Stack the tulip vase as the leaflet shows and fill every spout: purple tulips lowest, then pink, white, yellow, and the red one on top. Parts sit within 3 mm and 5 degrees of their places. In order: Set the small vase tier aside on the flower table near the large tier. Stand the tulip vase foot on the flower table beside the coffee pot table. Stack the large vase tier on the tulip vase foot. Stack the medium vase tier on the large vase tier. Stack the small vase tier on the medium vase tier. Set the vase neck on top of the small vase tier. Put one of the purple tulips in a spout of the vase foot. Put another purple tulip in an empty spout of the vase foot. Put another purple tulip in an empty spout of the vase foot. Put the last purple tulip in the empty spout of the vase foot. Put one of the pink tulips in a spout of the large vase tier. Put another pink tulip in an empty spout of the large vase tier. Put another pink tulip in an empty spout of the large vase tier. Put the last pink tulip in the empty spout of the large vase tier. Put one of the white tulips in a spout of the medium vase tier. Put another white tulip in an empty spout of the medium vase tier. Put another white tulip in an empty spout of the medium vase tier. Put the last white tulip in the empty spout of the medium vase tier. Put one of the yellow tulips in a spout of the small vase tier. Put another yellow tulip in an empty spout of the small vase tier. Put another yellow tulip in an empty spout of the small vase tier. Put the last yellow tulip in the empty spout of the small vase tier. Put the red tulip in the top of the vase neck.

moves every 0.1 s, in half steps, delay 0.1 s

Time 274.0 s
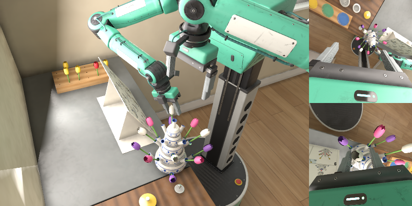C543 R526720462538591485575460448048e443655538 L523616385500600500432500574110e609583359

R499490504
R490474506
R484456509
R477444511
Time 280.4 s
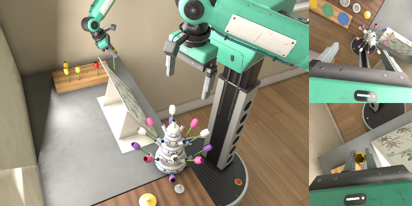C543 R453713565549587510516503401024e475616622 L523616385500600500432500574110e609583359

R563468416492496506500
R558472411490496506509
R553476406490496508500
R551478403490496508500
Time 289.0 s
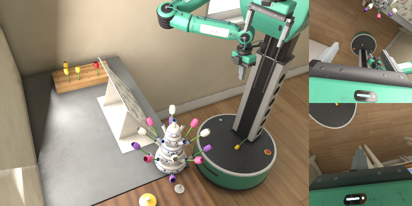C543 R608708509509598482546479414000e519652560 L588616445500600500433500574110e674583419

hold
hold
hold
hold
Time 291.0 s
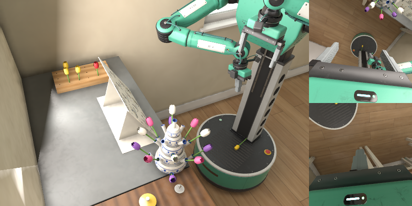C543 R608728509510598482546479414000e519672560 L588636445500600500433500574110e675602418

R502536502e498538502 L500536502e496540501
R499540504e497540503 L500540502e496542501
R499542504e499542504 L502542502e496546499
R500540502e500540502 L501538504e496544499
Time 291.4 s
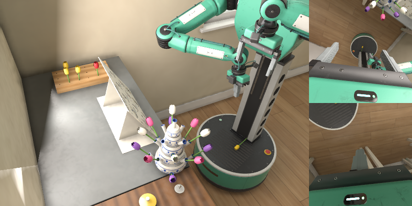C543 R608737510510598482546479414000e519680560 L588645445500600500433500574110e675611419

R502538502e500538500 L501536504e496540501
R502540502e500542502 L501540504e496542501
R502540502e500542502 L502540502e496544499
R500538502e500540502 L500538502e496542499
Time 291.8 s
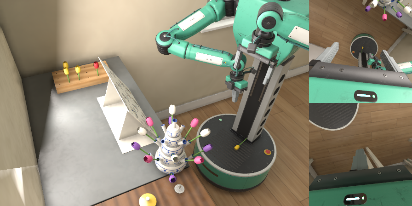C543 R608746510509598482546479414000e519689560 L588654445500600500433500574110e675620419

R500538502e498538502 L500538502e496540501
R502538502e498540502 L501538504e496542501
R502542502e500542502 L501542504e496546499
R502538502e500540502 L502538502e496542499
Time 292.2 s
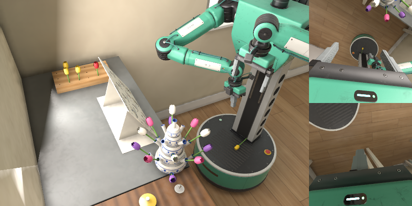C543 R608754510510598482546479414000e519698560 L588663445500600500433500574110e675629419

R500536502e498538502 L502536502e498540500
R500540502e498540502 L501538504e496542501
R502542502e500544502 L501542504e496546501
R502544502e500544502 L500542502e496546499
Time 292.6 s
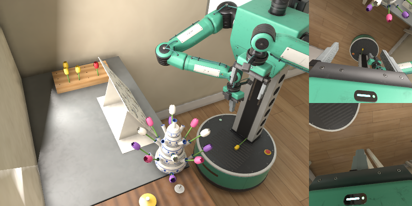C543 R608763510510598482546479414000e519707560 L588672445500600500433500574110e675638419

R502542502e500542502 L500540502e496544499
R500540502e498540502 L502538502e496542499
R500540502e498540502 L502540502e498542500
R500538502e498540502 L502540502e498542502
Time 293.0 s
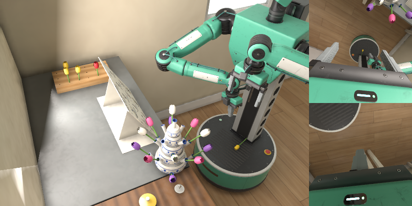C543 R608772510510598482546479414000e519716560 L588681445500600500433500574110e675647418

R500542502e500544502 L501544504e496546499
R502540502e500542502 L499538504e496544499
R502540502e500542502 L500538502e496542499
R502538502e500540502 L502538502e498542500
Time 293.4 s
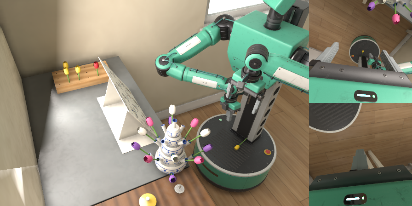C543 R608781510509598482546479414000e519725560 L588690445500600500433500574110e675656418

R500538502e500540502 L502538502e498542500
R500540500e500540502 L502538502e496542499
R500538500e500538502 L499538504e496540499
R502534502e498536500 L499534504e496538501
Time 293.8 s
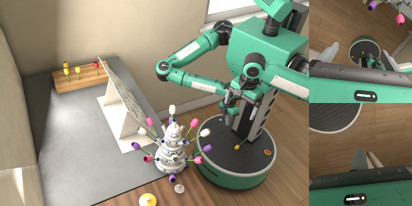C543 R608790510509598482546479414000e519734560 L588698445500600500433500574110e675664418

R502538502e498540502 L502538502e498542502
R500542502e500542502 L502540502e498544500
R500540502e500540502 L502540502e496542499
R500536502e500538502 L500536502e496540499
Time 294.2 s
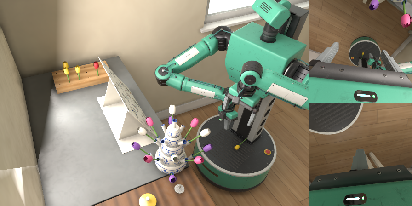C543 R608798510510598482546479414000e519742560 L588707445500600500433500574110e675673419

R502534502e498536500 L502532502e496538501
R502528502e498534498 L502526502e495536503
R502520502e498526500 L502518502e495528503
R500512500e498516502 L499512504e496518501
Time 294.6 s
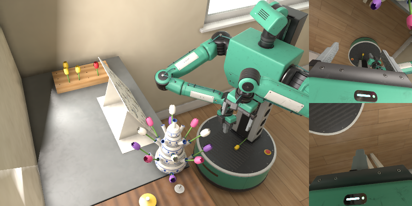C543 R608806510509598482546479414000e519750560 L588714445500600500433500574110e674681419

R500506500
hold
R502500502 L502500502
hold
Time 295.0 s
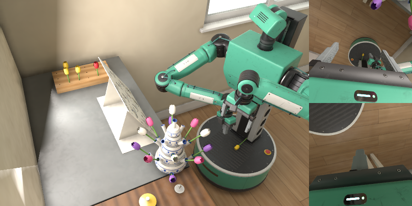C543 R608808509509598482546479414000e519752559 L588716445500600500433500574110e674683419

hold
R500500502500500500540
R502506500502506498540
R502512498505512497540
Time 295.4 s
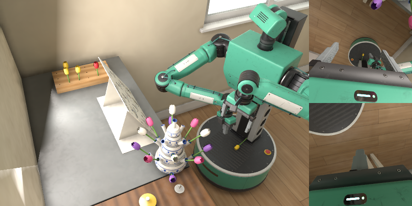C543 R608808510510598482546479414001e519752559 L588716445500600500433500574110e674683419

R504520499508518494527
R505524497512524492500
R505530497514530493500
R507534497514534493500
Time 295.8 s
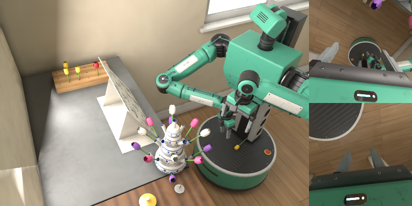C543 R609812509511598486534483407050e520756560 L588716445500600500433500574110e674683419

R506536499516534493500
R506536499516534493500
R508536500516534493500
R508536502516534493500
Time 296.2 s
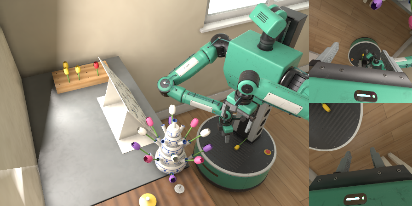C543 R610819508514599495509493401050e524764561 L588716445500600500433500574110e674683419

R508534502518532494500
R509536504518532494500
R511536505518534494500
R511536505517534496500
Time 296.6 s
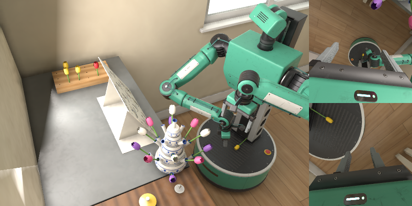C543 R612827509518598504484507401050e527771562 L588716445500600500433500574110e674683419

R511534507517532496500
R510534509519532496500
R510534509519532498500
R512536509519532498500
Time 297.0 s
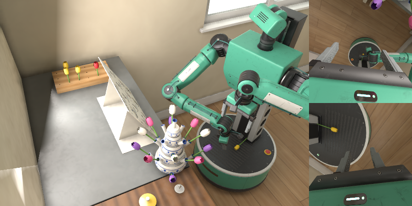C543 R614835510524596512461521410050e531777564 L588716445500600500433500574110e674683419

R514536509519532498500
R514536511521532499500
R515534514521532499500
R515534514521532499500
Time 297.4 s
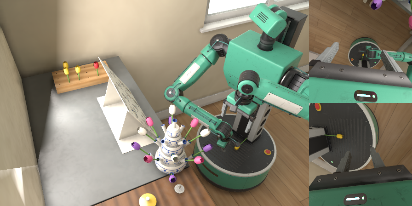C543 R617843512528594520441534426050e536784566 L588716445500600500433500574110e674683419

R515534514520530501500
R515534514522530501500
R517534516522530501500
R516534518522530501500
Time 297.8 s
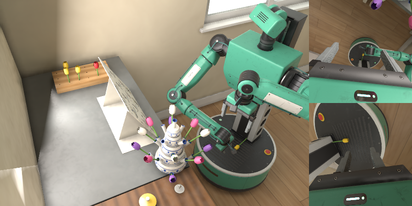C543 R620851514534590528427544448050e541789569 L588716445500600500433500574110e674683419

R516532518522530501500
R516532518524530503500
R520532521524530503500
R520532521524528503500
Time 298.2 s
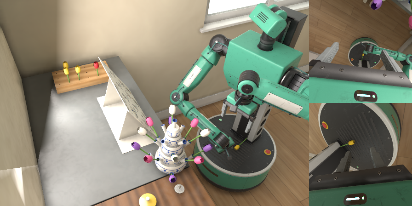C543 R624858518540585535417550474050e546795571 L588716445500600500433500574110e674683419

R520532521524528503500
R520532521526528504500
R521530523526528504500
R523530526526526504500
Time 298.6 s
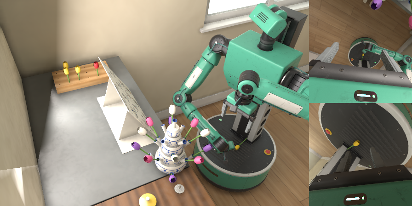C543 R628865522546579541413549502050e551799574 L588716445500600500433500574110e674683419

R520530527526526504500
R520530527527526506500
R522528528527526506500e521514509
R525526526527526506500
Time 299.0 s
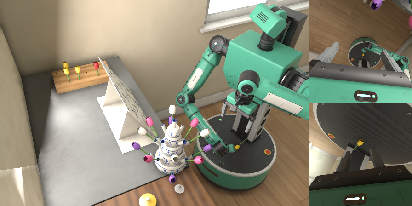C543 R633872528552572547414543528050e556804577 L588716445500600500433500574110e674683419

R524526528527524506500
R524526528527524506500
R526526531527524506500
R525526533529524507500
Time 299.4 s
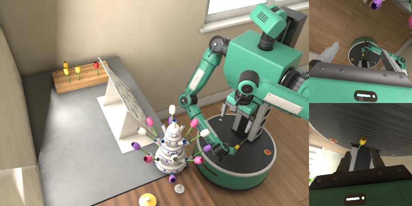C543 R638878534557564551420531551050e561807580 L588716445500600500433500574110e674683419

R525524533529522507500
R525524533529522507500
R524522530527520506500
R520518527523516507500
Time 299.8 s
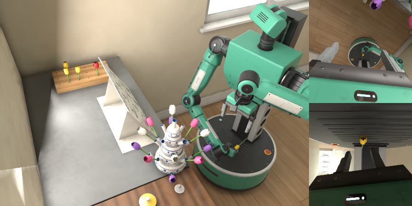C543 R643883541563556554429514569050e567810583 L588716445500600500433500574110e674683419

R516512520517512506500
R511508513512508503500
R505502505506504501500
R502500502
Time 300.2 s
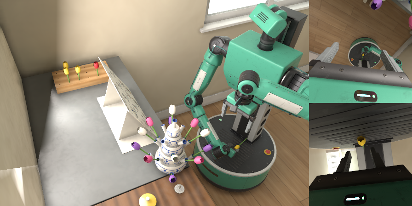C543 R647886545566551555436501577050e571812585 L588716445500600500433500574110e674683419

hold
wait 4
R498498500
hold
hold
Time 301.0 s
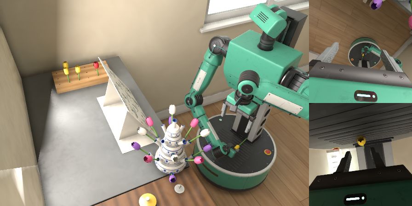C543 R647887545566551555436500577050e571812586 L588716445500600500433500574110e674683419

hold
R508508512500498498500
R515518524503496497500
R524524528
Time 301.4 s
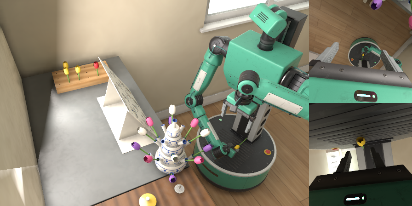C543 R648888547566550556436500577050e571812586 L588716445500600500433500574110e674683419

R527524527
R525524524
R523524524500500500500
R520518519
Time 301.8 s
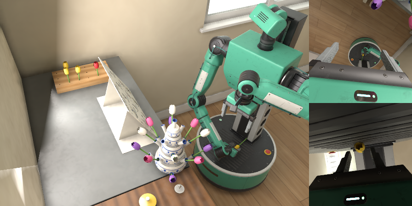C543 R653893552566549557435500576050e576814587 L588716445500600500433500574110e674683419

R516512512e507502497
R512508509
R508506508
R505504505
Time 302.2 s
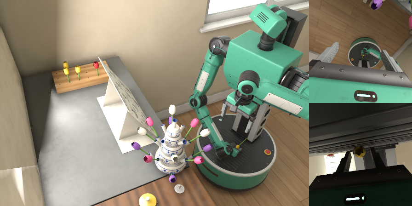C543 R656896555566548557435500576050e579815587 L588716445500600500433500574110e674683419

R502502502
hold
hold
R502500502500500500497
R503500505500500500496
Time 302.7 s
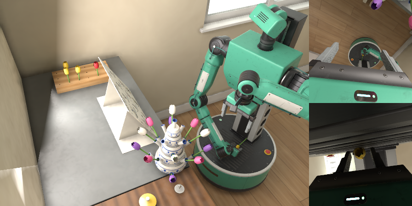C543 R657896555566549557435500576050e579815587 L588716445500600500433500574110e674683419

hold
R502498502500500500497
R500498500
R500498500500500500497
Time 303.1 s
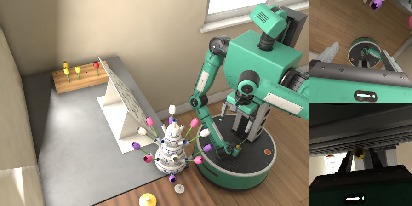C543 R657896556566548557435499576043e580815587 L588716445500600500433500574110e674683419

hold
R500500500498500500497
hold
R500500502500500500497
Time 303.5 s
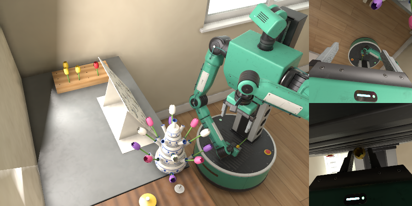C543 R657896555566548557435500576037e580815587 L588716445500600500433500574110e674683419

hold
R500498500500500500497
hold
R500498500500500500497
